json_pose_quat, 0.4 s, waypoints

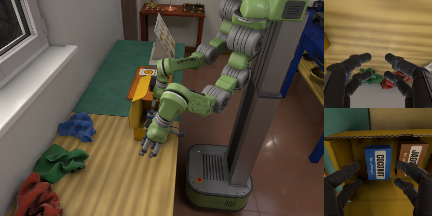R 445 165 89, 17 0 -98, 0 100 0, 62, tips 18 -39 146, 18 39 147, -18 39 146, -18 -39 147. L 427 569 223, 36 -1 -93, 0 100 -1, 23, tips 19 20 147, 18 -20 146, -18 -20 147, -18 20 146. Base. Camera 328 1149 877, 7 -78 -62, -99 -10 2
{"right": {"position": [0.445, 0.165, 0.089], "rotation": [0.087, 0.002, 0.996, 0.000], "gripper": 0.062, "thumb": [0.018, -0.039, 0.146], "index": [0.018, 0.039, 0.147], "middle": [-0.018, 0.039, 0.146], "ring": [-0.018, -0.039, 0.147]}, "left": {"position": [0.427, 0.569, 0.223], "rotation": [0.181, 0.001, 0.984, -0.003], "gripper": 0.023, "thumb": [0.019, 0.020, 0.147], "index": [0.018, -0.020, 0.146], "middle": [-0.018, -0.020, 0.147], "ring": [-0.018, 0.020, 0.146]}, "base": [0.000, 0.000, 0.000]}

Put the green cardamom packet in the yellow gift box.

{"right": {"position": [0.432, 0.162, 0.113], "rotation": [0.085, 0.002, 0.996, -0.002], "gripper": 0.063, "thumb": [0.018, -0.040, 0.146], "middle": [-0.018, 0.040, 0.146], "ring": [-0.018, -0.040, 0.147]}, "left": {"position": [0.427, 0.569, 0.224], "gripper": 0.024, "index": [0.018, -0.020, 0.147], "ring": [-0.018, 0.020, 0.147]}}
